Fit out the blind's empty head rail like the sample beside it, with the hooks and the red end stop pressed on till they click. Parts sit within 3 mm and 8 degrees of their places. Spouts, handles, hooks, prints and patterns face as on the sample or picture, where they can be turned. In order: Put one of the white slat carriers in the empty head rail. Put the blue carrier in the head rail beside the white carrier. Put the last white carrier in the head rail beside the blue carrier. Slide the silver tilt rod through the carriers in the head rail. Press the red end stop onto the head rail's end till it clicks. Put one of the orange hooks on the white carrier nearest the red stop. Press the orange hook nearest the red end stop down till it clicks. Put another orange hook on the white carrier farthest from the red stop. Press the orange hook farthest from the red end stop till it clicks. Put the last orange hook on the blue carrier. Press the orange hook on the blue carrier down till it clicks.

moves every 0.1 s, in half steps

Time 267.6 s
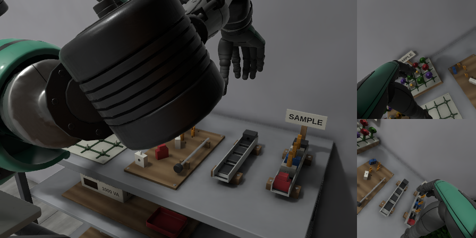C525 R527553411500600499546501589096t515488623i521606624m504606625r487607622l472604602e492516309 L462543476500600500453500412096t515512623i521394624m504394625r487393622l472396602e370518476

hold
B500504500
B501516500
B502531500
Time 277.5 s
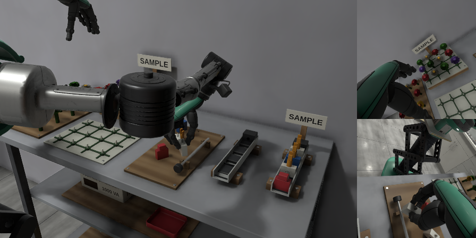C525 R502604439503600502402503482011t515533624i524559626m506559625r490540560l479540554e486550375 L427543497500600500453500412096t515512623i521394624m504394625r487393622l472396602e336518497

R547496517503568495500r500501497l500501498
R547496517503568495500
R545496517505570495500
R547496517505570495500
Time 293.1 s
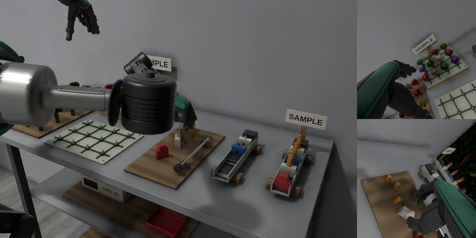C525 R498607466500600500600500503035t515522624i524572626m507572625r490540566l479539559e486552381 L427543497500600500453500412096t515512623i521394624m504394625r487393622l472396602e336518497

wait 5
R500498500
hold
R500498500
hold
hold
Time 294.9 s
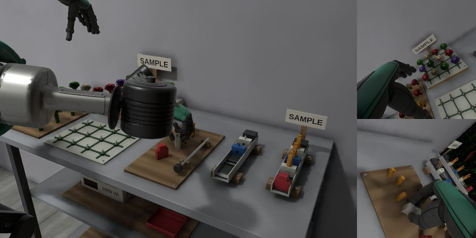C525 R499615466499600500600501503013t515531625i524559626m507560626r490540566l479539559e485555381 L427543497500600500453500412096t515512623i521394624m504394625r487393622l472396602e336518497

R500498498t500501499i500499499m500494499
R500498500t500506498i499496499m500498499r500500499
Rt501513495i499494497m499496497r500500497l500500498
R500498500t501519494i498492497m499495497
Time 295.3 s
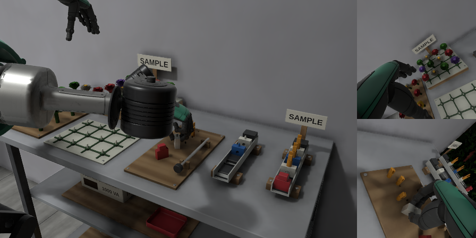C525 R499615466499600500600501503012t515532624i524558626m506559626r490540565l479539558e485555381 L427543497500600500453500412096t515512623i521394624m504394625r487393622l472396602e336518497

R500490500t502518494i498491497m499493496r500500497l501500497
R502480498r500500497
R509466491500494498500r500500497l501501497e502482486
R519458481498484498500r500500497
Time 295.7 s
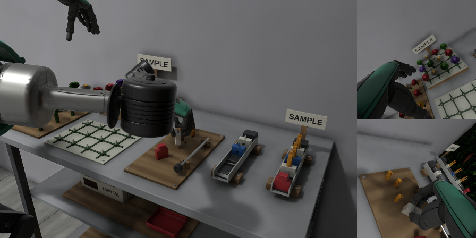C525 R500611465500600500600500506011t515533624i523558626m506559625r490540561l479540555e486553380 L427543497500600500453500412096t515512623i521394624m504394625r487393622l472396602e336518497

R539460467495468497500
R555472453493456497500r500501497l500500498
R569480438493446497500
R576482431493438495500
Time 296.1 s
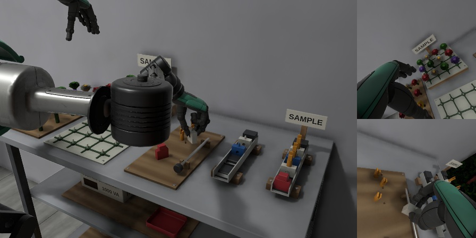C525 R512605455502600496593500537011t515533624i523558626m506559625r490540558l479540553e484549365 L427543497500600500453500412096t515512623i521394624m504394625r487393622l472396602e336518497

R580482428493434495500r500501498l500501498
R580484428491434495500
R574486433493440495500
R565488441495446495500r499501499l500501499
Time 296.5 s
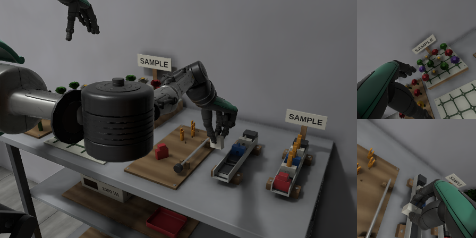C525 R527602441508599493568500573011t515533624i523558626m506559625r491541557l479541551e479545348 L427543497500600500453500412096t515512623i521394624m504394625r487393622l472396602e336518497

R553494453495456495500
R541502463495466497500
R525512478498480498500
R511516490500492498500
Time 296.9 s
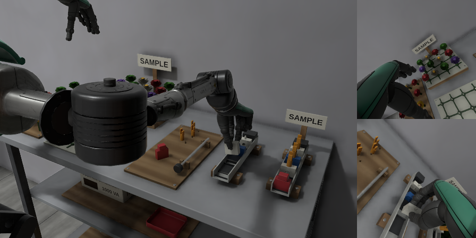C525 R535603434511599493551500586011t515533624i523558626m506559625r490542556l478542551e477543344 L427543497500600500453500412096t515512623i521394624m504394625r487393622l472396602e336518497

R502512498500498498500
hold
hold
hold
R500506500505504503500
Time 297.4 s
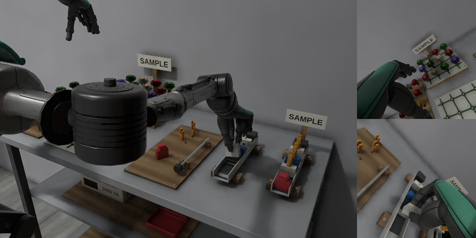C525 R535604434512599493551500586011t515533624i523558626m506559625r490542556l478542551e477543344 L427543497500600500453500412096t515512623i521394624m504394625r487393622l472396602e336518497

R502512498509506507500
R502514498
R500510498
R496506503
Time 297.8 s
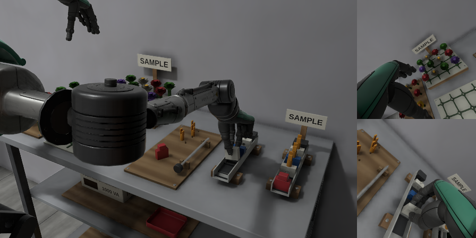C525 R535607434509600497553498585011t515533624i523558626m506559625r490542556l478542551e476543344 L427543497500600500453500412096t515512623i521394624m504394625r487393622l472396602e336518497

R494502503500500502500
R496504503503500504500
R500506500505500505500
R505514495506500511500
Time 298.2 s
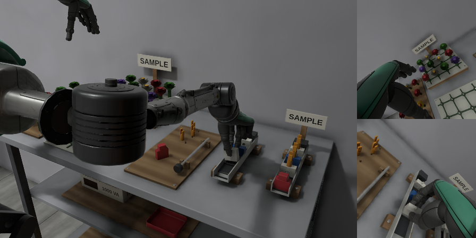C525 R534608435506600499553498584011t515533624i523559626m506559625r490542556l478542551e476544344 L427543497500600500453500412096t515512623i521394624m504394625r487393622l472396602e336518497

R509518492509500517500
R507520495508500515500
R506518497508500509500
R502512500
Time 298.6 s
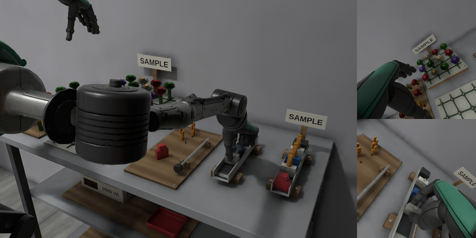C525 R535612434497600504553498584011t515533624i523558626m506559625r490542556l478542551e477544345 L427543497500600500453500412096t515512623i521394624m504394625r487393622l472396602e336518497

hold
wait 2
R500502500t501512496i499492497m500495498r500501500
Rt500504499i500497499m500498499
Rt500499500i500501500m500501500r500499500
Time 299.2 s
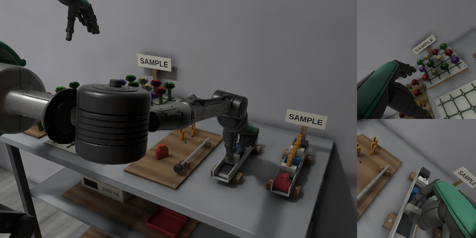C525 R535612434497600505553498584012t515532624i524558626m506559625r490542556l478542551e477544345 L427543497500600500453500412096t515512623i521394624m504394625r487393622l472396602e336518497

R500500498t500499500i500502500m500502500r500499500
R500490498t500499500i499502500m500502500
R498478498t500498500i500502500m500502500
R488458500t500494500i500507500m500505500r500500501l500499501
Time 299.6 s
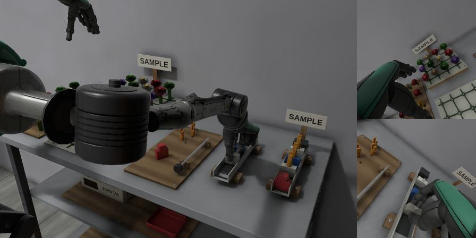C525 R535610434497600504553498585016t515530624i523561626m506562625r490541556l478542551e477544345 L428543497500600500453500412096t515512623i521394624m504394625r487393622l472396602e336518497

R469448497504500497500t500490500i500512500m500510500r500499504l500499503e483494470
R435466488507500493500t500493500l500499503e465490447
R402494481511498490500i500506499r500499507l501498506e450490431
R381514479513496490500i500501499l500499504e442482428
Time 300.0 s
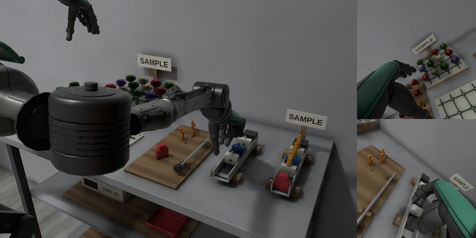C525 R524605432501600508553493584035t515522624i523572626m506571625r490540561l478540554e470542335 L427543497499600500453500412096t515512623i521394624m504394625r487393622l472396602e336518497

R382516482513496490500r500500504l500500503e443480438
R394518485511496490500r500500502l500500502e450486451
R413514488509498492500r500500502
R440508491507498495500
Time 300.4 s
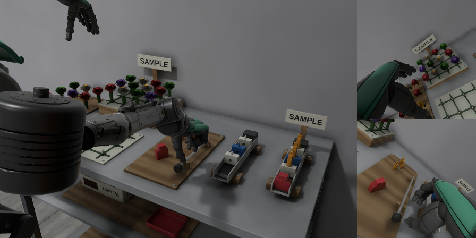C525 R503608429509598516551482584035t515522624i523572625m506572625r490540565l478539558e460540324 L427543497500600500453500412096t515512623i521394624m504394625r487393622l472396602e336518497

R463506494l501500501
R483504497
hold
hold
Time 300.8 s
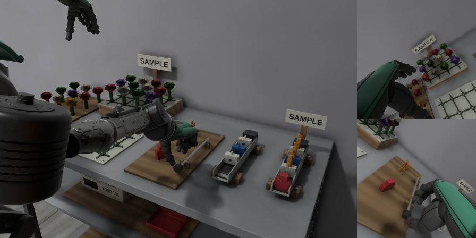C525 R498609428510598517550480584035t515522624i523572625m506572625r490540566l479539559e457540322 L427543497500600500453500412096t515512623i521394624m504394625r487393622l472396602e336518497

hold
hold
R502508500t500505500i500496500m500496500
R504520499
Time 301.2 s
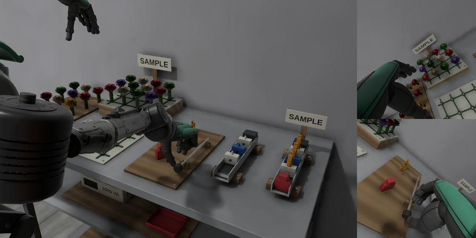C525 R499610428510598517550480584031t515524624i523570625m506570625r490540566l479539559e458540323 L427543497500600500453500412096t515512623i521394624m504394625r487393622l472396602e336518497

R504532499t500505500m500496500
R502538500t500504500i500496500m500495500
R500532500t500504500
R498520500t500504500i500496500m500495500
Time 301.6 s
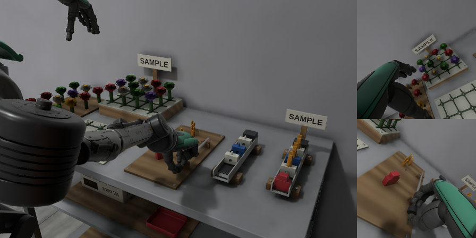C525 R499616428510598517550480584021t515529624i523566625m506564625r490540566l479539559e460542324 L427543497500600500453500412096t515512623i521394624m504394625r487393622l472396602e336518497

Rt500504500i500496500m500495500
Rt500504500i500496500m500495500
R500498498t500504500i500496500m500495500
Rt500502500i500496500m500495500
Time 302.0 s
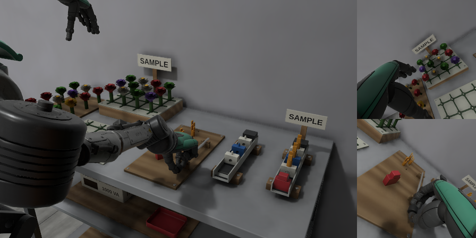C525 R499617428510598517550480584013t515532625i524561625m506560626r490540566l479539559e460542324 L427543497500600500453500412096t515512623i521394624m504394625r487393622l472396602e336518497

Rt500499500i500496500m501500500
Ri500495500m500501499
Ri500495500
Ri500494500
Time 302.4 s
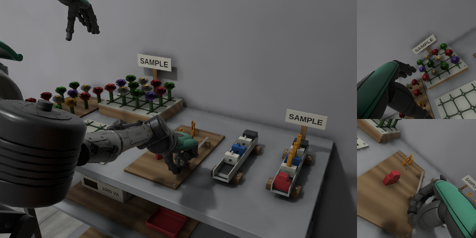C525 R499617428510598517550480584013t515530625i524557626m506560625r490540566l479539559e460542324 L427543497500600500453500412096t515512623i521394624m504394625r487393622l472396602e336518497

Rt501507498i500499499m500498499
R500498500t501512497i499498498m500496499r500500498l500500499
R500488500t502516495i498496497m500494498r500500497l500500497
R501478494t501513496i498493497
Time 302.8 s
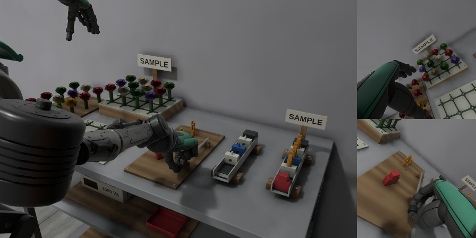C525 R499615428510598517550480584010t515534624i524559625m506559625r490540564l479539557e459542324 L427543497500600500453500412096t515512623i521394624m504394625r487393622l472396602e336518497

R506468473502500500500t501508498i499494498m500496498r500500497
R512464447r500500497l501501498e457458472
R516466423l501501498
R518472410m499496499r500500497l501501498e447408486
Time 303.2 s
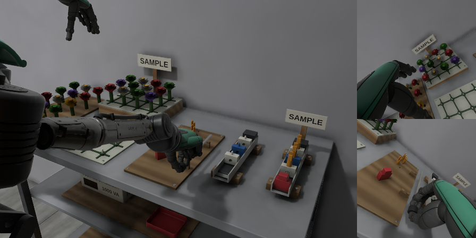C525 R501609416510598518550479584010t515533624i524558625m507559624r490540561l479540555e452533319 L427543497500600500453500412096t515512623i521394624m504394625r487393622l472396602e336518497

R520478412498502498500l500500498e450422492
R522480424t501510497m499495498r500501497l500500498e446476478
R519482430t501508498i499495499m500496499l500500498e437528461
R518488422500500500500r500501498l500501498e430560456
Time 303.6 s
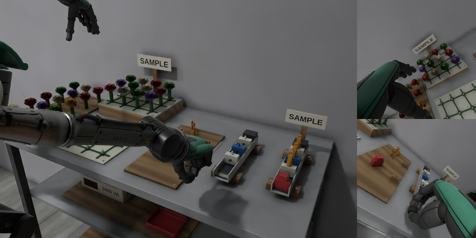C525 R505605401511598517550480584010t515533624i524558626m506558625r490541558l479540552e441527315 L427543497500600500453500412096t515512623i521394624m504394625r487393622l472396602e336518497

R515494415r500501498
R513518427m500496498
R508540450
R504546477r499502499
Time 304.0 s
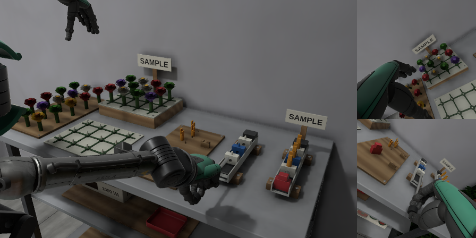C525 R507610387511598518550479584010t515533624i524558626m506558625r490542556l478541551e430539309 L427543497500600500453500412096t515512623i521394624m504394625r487393622l472396602e336518497

R503534491
R500518498
hold
hold
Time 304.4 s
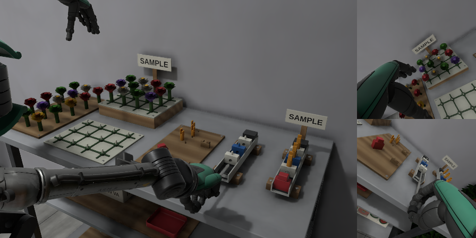C525 R507613387511598518550479584010t515533624i524558626m506558625r490543556l478541551e431541309 L427543497500600500453500412096t515512623i521394624m504394625r487393622l472396602e336518497

hold
hold
R501500504
R501500508
R502502510
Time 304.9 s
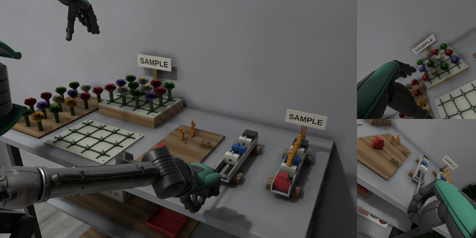C525 R508613388510598518550479584010t515533624i524558626m506558625r490543556l478541551e431540310 L427543497500600500453500412096t515512623i521394624m504394625r487393622l472396602e336518497

R504502510
R504502510
R506500511502500500500
R506498511
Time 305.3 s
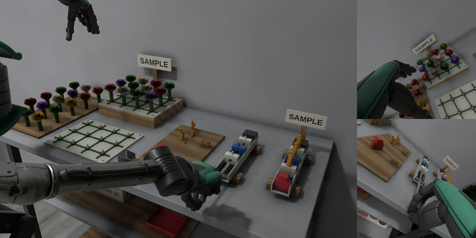C525 R508614390511598518550479584010t515533624i524558626m506558625r490543556l478541551e434540310 L427543497500600500453500412096t515512623i521394624m504394625r487393622l472396602e336518497

R506498511
R506500509
R508500511
R508498511
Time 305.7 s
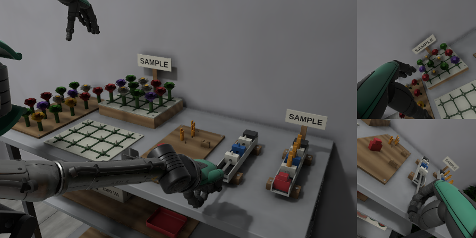C525 R510614392511598518550479584010t515533624i524558626m506558625r490543556l478541551e436540311 L427543497500600500453500412096t515512623i521394624m504394625r487393622l472396602e336518497

R506498511
R506500509
R506500509
hold
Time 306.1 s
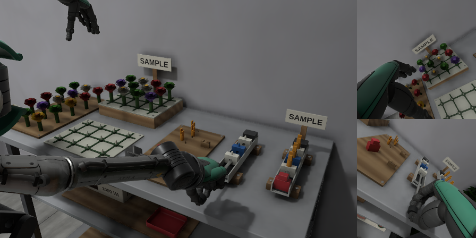C525 R511614394511598518550479584010t515533624i524558626m506558625r490543556l478541551e439539312 L427543497500600500453500412096t515512623i521394624m504394625r487393622l472396602e336518497

hold
hold
R503498508m500495497
R509498517
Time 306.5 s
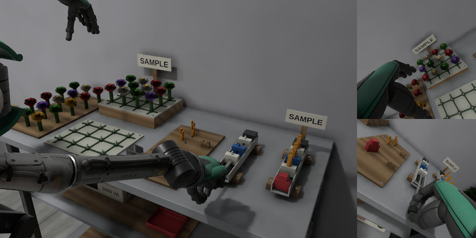C525 R512614395511598518550479584010t515533624i524558626m507558625r490543556l478541551e440539312 L427543497500600500453500412096t515512623i521394624m504394625r487393622l472396602e336518497

R517500528
R522500537
R523500541
R523498543
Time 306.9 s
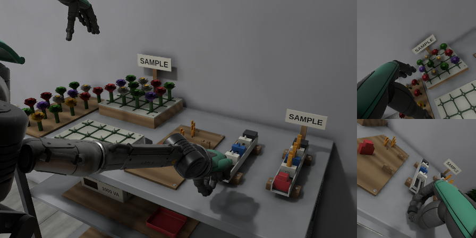C525 R516614403510598518550479584010t515533624i524558626m507558624r490543556l478541551e448537317 L428543497500600500453500412096t515512623i521394624m504394625r487393622l472396602e336518497

R525498541
R525498541
R523500541
R523498543
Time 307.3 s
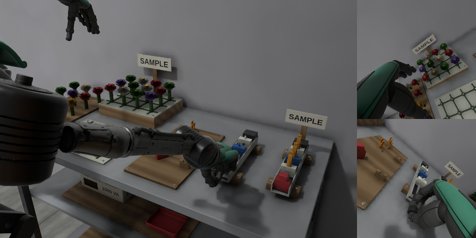C525 R521614411510598518550479584010t515533624i524558626m507558624r490543556l478541551e457535322 L427543497500600500453500412096t515512623i521394624m504394625r487393622l472396602e336518497

R525498543502500500500
R524498539
R519500531
R514498522
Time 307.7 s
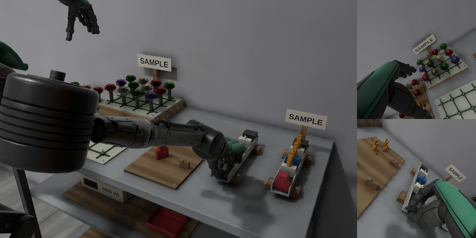C525 R525614418510598518550479584010t515533624i524558626m507558624r490543556l478541551e463536328 L428543497500600500453500412096t515512623i521394624m504394625r487393622l472396602e336518497

R506498511
hold
hold
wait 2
R500500498
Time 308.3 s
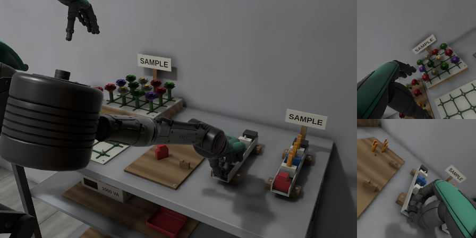C525 R526614419510598519550479584010t515533624i524558626m507558624r490543556l478541551e464536329 L427543497500600500453500412096t515512623i521394624m504394625r487393622l472396602e336518497

hold
hold
hold
Rt500504499i499498499m500498499
Rt500499500i500499500m500499500
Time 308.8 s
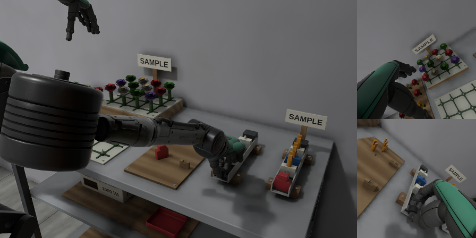C525 R526614419510598519550479584011t515532625i524558626m507558624r490543556l478541551e464536329 L427543497500600500453500412096t515512623i521394624m504394625r487393622l472396602e336518497

Ri500501500m500501500
Rt500498500i500502500m500502500
Rt500498500i500503500m500503500
Rt500497500i500503500m500503500
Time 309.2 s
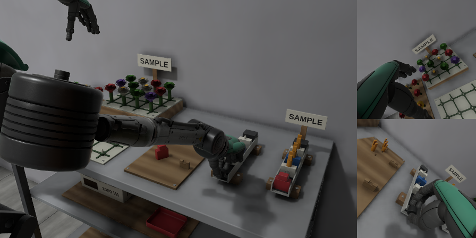C525 R526614419510598519550479584016t515530625i524560626m507561625r490543556l478541551e464536329 L427543497500600500453500412096t515512623i521394624m504394625r487393622l472396602e336518497

Rt500495500i500508500m500507500r500498504l500500502
Rr500499503l500499503
Rt500498500m500505501r500498507l501498506
hold
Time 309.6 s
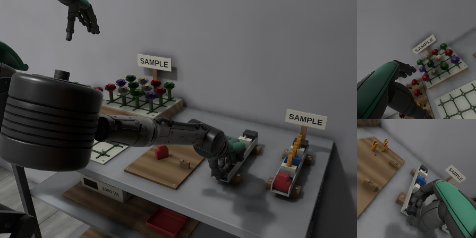C525 R526614419510598519550479584027t515526625i524568626m507567625r490541561l478540556e464536329 L427543497500600500453500412096t515512623i521394624m504394625r487393622l472396602e336518497

Rr500500504l500500503
Rr500500502l500500502
Rr500500502l500500502
hold
R500498500502500500500
R502496502507500495500r500499501
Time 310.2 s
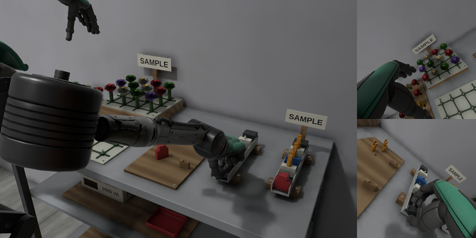C525 R526614419510598519550478584027t515526625i524568626m507568626r490541565l478539559e464536329 L427543497500600500453500412096t515512623i521394624m504394625r487393622l472396602e336518497

R507494507515500490500
R510492513524500484500
R513492518526500484500
R516492522524500486500
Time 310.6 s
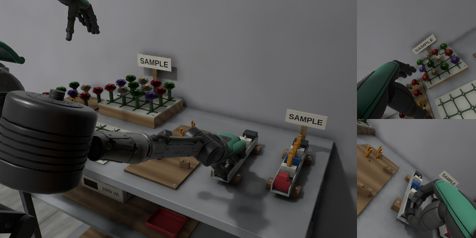C525 R528612422519593532548462579027t515526625i524568626m507568626r490540566l478539559e462542326 L427543497500600500453500412096t515512623i521394624m504394625r487393622l472396602e336518497

R514494524517500489500
R511496520509500494500
R506498513504500497500
hold
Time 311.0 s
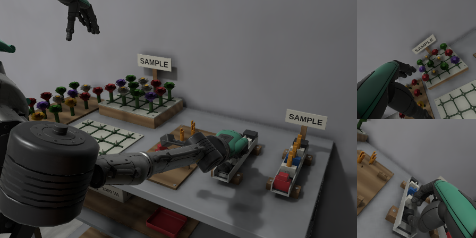C525 R531611426523589540546454576027t515526625i524568626m507568626r490540566l478539559e462550326 L427543497500600500453500412096t515512623i521394624m504394625r487393622l472396602e336518497

R500498502
hold
hold
hold
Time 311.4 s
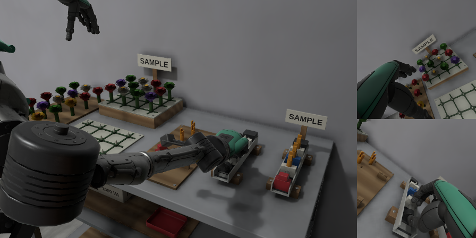C525 R531611426524589540545454576028t515525625i524568626m507568626r490540566l478539559e462550326 L427543497500600500453500412096t515512623i521394624m504394625r487393622l472396602e336518497

hold
hold
R500500502
Rt501501499
hold
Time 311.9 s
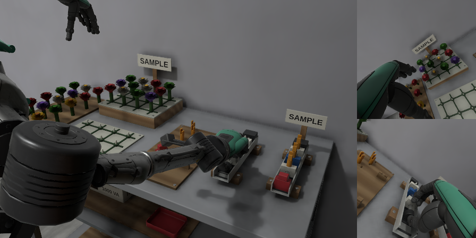C525 R531611427524589540545454576028t515525625i524568626m507568626r490540566l478539559e462550326 L427543497500600500453500412096t515512623i521394624m504394625r487393622l472396602e336518497

Rt501502499
hold
hold
hold
Rt500502500e495514497
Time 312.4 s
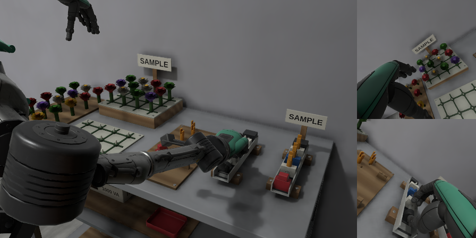C525 R531611427524589540545454576028t515525624i524568626m507568626r490540566l478539559e462550326 L427543497500600500453500412096t515512623i521394624m504394625r487393622l472396602e336518497

R498498500
Rt500501500i500501500m499502500e489528496 Le500500500
R498494498t500494500i500507500m499507500
R495490495t500493500
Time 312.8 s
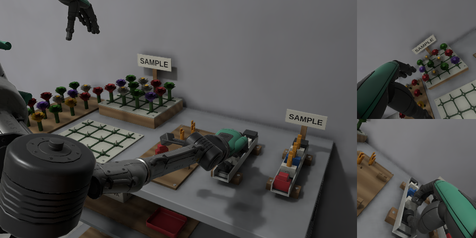C525 R531611426524589540546454576034t515523624i524572626m506572626r490540566l478539559e460554325 L427543497500600500453500412096t515512623i521394624m504394625r487393622l472396602e336518497

R493486495500498500500t500493500
R494478499500500500500t500497500e493500493
R492476503498504502500e499472496
R480480513497506505500e511452504
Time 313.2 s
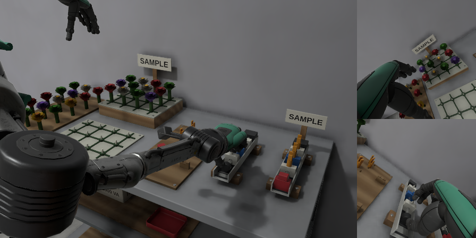C525 R529607426524589538547455576042t515518624i524575626m506575626r490540566l478539559e459552324 L427543497500600500453500412096t515512623i521394624m504394625r487393622l472396602e336518497

R471486519495506507500e507474503
R469486521495508507500e495510497
R456486527490514512500e491544495
R428490544483524519500e504550510 Le500504502
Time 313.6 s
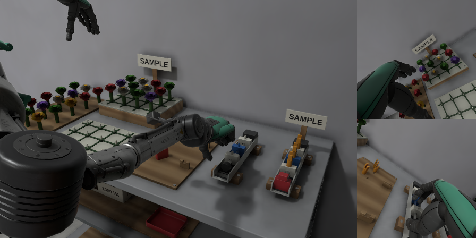C525 R521605431520593531556463574042t515518624i524575626m506575626r490540566l478539559e459552324 L427543497500600500453500412096t515512623i521394624m504394625r487393622l472396602e336518497

R408488557479534522500
R401484564477540522500
R400492561476540524500
R404492560476538526500
